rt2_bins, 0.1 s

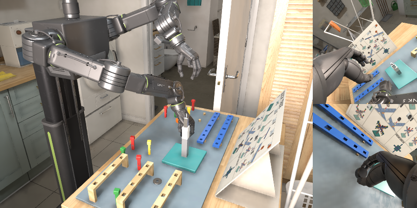R 536 82 892, -21 3 -98, 96 -18 -22, 26, tips 12 20 104, 20 59 105, 6 58 105, -9 35 47, -18 35 43. L 563 24 1180, 0 -2 -100, -100 5 0, 31, tips 13 -17 104, 20 -61 105, 5 -61 105, -8 -34 55, -18 -32 50. Base. Camera 860 -811 1476, -41 80 -43, 89 45 -2

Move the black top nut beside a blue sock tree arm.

0 128 129 128 128 128 128 219 128 128 128 128 128 128 128 128 128 128 128 128 128 128 128 128 128 128 128 128 128 157 128 128 128 128 128 128 128 128 128 128 128 128 128 128 128 128 128 128
